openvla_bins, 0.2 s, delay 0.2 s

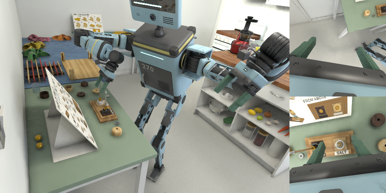R -271 -53 1148, -52 84 18, -53 -48 70, 70. L 270 4 646, -60 71 37, -6 -50 87, 110. Base. Camera 678, 11 -87 -49

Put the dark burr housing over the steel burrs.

110 119 128 128 131 129 165 128 128 128 128 128 128 255 128 128 128
